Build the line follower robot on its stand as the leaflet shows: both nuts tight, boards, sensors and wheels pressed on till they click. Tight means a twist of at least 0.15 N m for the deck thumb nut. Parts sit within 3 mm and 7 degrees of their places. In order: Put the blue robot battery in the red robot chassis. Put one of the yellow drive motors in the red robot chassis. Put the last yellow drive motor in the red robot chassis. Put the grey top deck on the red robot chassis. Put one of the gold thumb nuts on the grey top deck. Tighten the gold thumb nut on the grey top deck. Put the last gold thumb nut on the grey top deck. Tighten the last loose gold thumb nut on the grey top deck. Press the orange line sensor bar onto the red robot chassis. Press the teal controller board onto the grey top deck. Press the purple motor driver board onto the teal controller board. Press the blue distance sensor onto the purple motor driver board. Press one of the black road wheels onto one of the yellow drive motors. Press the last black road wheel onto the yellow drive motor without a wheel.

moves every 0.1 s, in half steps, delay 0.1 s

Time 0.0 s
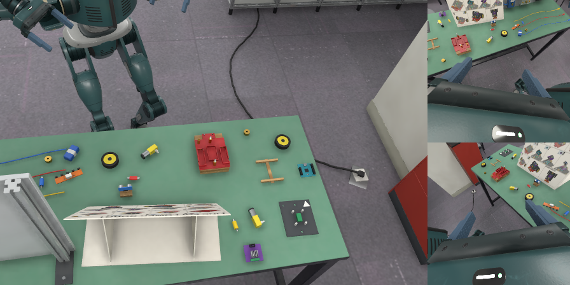C556 R404719488580552471466499406110e297730515 L484711526478563426408511538110e544727595

hold
R500496500 L500496500
R500484500e500486500 L500486500e500484500
R500470500e499468503 L500470500e501470502
R500458500e500458500 L500458500e500458500
R500450500e504458491 L500448500e500452496
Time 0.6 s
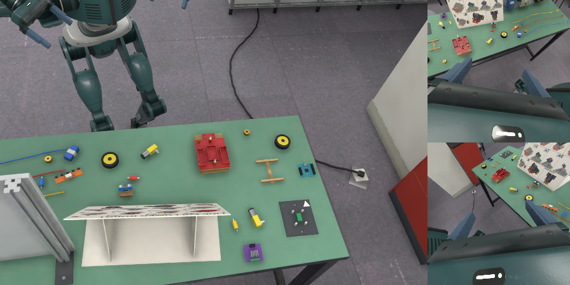C556 R404714488580552471466499406110e297724515 L484705526478563426408511538110e544722595

R500448500e505458488 L500448500e499452494
R500456500e502458496 L500456500e501460497
R500460500e500460500 L500460500e500460500
R500458500e500458500 L500460500e500458500
R500456500e499454503 L500456500e501456502
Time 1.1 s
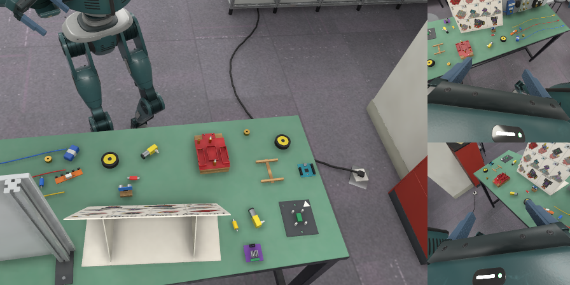C556 R404701488580552471466499406110e298713513 L484693526478564426408511538110e544710594

R500456500e499454503 L500456500e501456502
R500458500e499454503 L500456500e501456502
R500458500e499454505 L500458500e501458502
R500468500e495458512 L500468500e501464506
R501482502e497472511 L500482500e501478506
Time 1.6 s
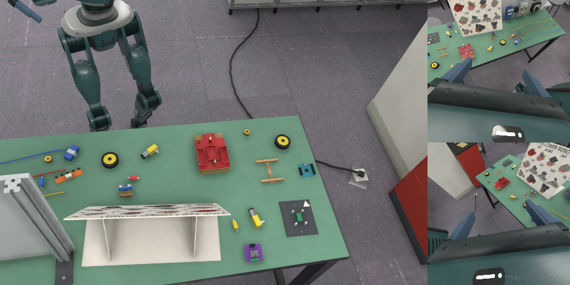C556 R404690488580552471466499406110e297701514 L484682526477563426408511538110e544698595

hold
hold
R499498498
hold
hold
R500518488502500503463 L509518499507494500500
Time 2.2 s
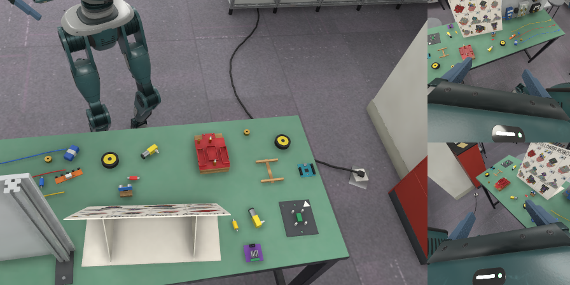C556 R404689488580552471466499406110e297700515 L484681526478564426408511538110e544697595

R501540474502500508500 L521542500519488501500
R501572453505500513500 L541576499532476500500
R501600437508502518500 L556602500544466500500
R499618427509502525500 L564620500546458499500
R500622424509502525500 L568624498541454499500
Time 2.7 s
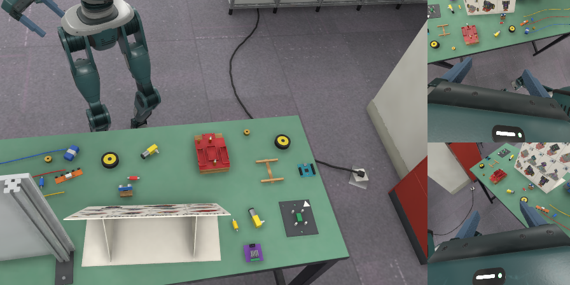C556 R404707477573562473465500406079e298698514 L494699526491581442402503520110e545701597

R501626421509502525500 L571626499534452499500
R499624422508502526500 L568622498527452498500
R499626422508502526500 L568622498521452500500
R497622423508504526500 L564620495514452501500
R497622423508504526500e547538434 L564620495508452502500
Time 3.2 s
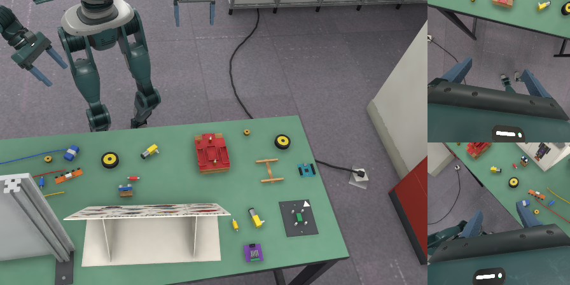C556 R405740456557579479464501407073e306703498 L512733525511594467403503477110e544711602

R499622422509504525500e553536435 L563618494502454503500
R500620424509502525500e557544442 L556602493498460504500
R498616425507502524500e563550445 L546584492497466502500
R498602436506502522500e558540456 L531554494498478501500
R500578447504502516500 L515530498500488500500
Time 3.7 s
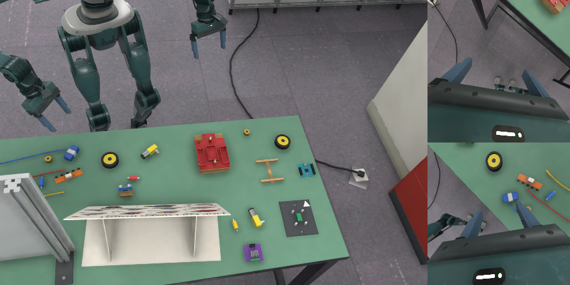C556 R404772436538591485463501407073e321714483 L527760523519595474418500443110e543719607

R500544468503502510500 L504510500
R499522487
L500498500
R501502497498500501500
hold
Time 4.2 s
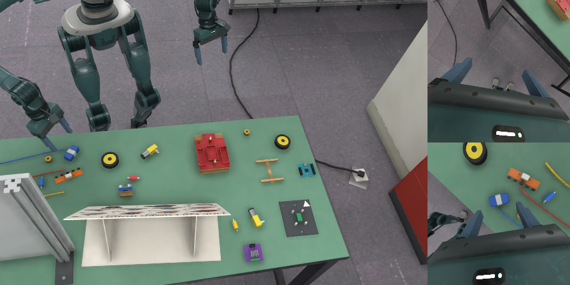C556 R404781430532594487462500408073e325717480 L528763523520595474420500440110e543719607

hold
hold
R506514499
R513532495500498500500
R517546493500496500500
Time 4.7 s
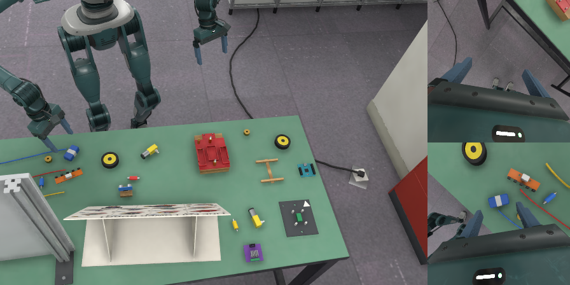C556 R406785430532594487463500407073e327718479 L528762523520595474420500440110e543719607

R517550490500496500500
R515548494
R513538495
R508522498
R503508498
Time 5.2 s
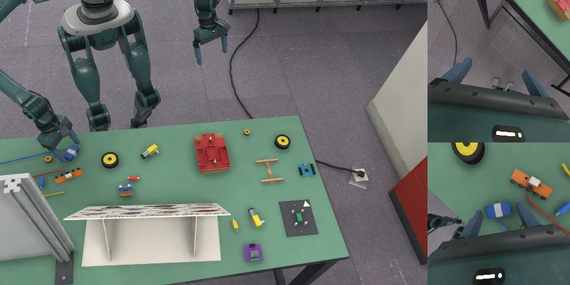C556 R409795428532594488464500407073e332723477 L528762523520595474420500440110e543719607

hold
R500500500
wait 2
R500500500500500500460
R500500500500500500460
R500500500500500500460
R500500500500500500460
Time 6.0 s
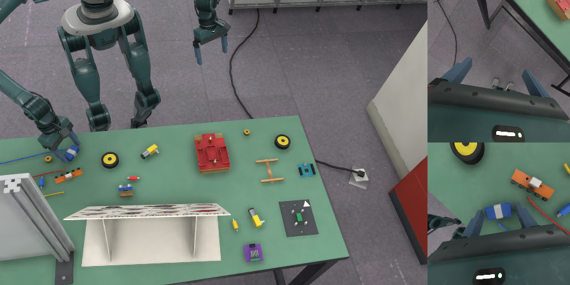C556 R409795428532594488464500407056e332723477 L528762523520595474420500440110e543719607

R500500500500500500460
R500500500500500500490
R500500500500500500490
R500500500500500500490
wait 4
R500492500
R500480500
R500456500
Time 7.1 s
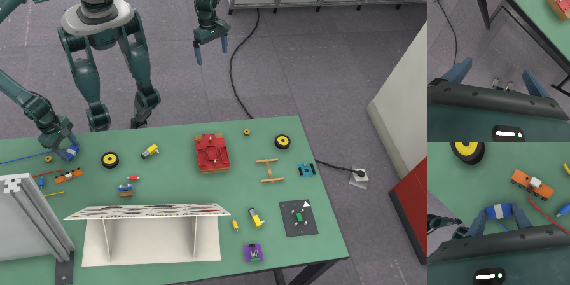C556 R409793428532594488464500407055e332723477 L528762523520595474420500440110e543719607

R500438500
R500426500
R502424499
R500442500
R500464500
